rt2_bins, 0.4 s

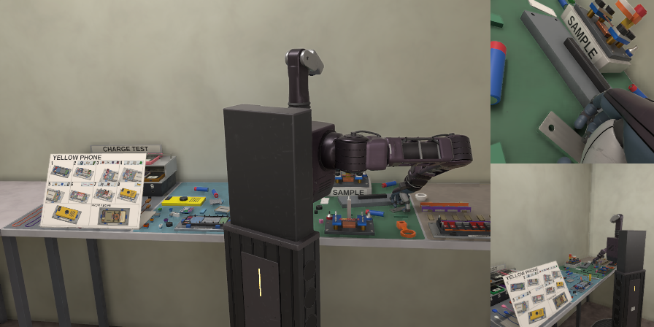R 520 -112 1, 0 0 -100, 48 87 0, 23, tips 13 15 90, 13 64 92, 5 36 62, -8 34 55, -18 33 50. Base. Camera -1128 -809 669, 73 63 -26, 64 -76 -5

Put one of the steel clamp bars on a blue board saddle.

0 128 128 125 128 128 128 195 128 132 128 128 123 128 128 128 128 128 128 128 128 128 128 128 128 128
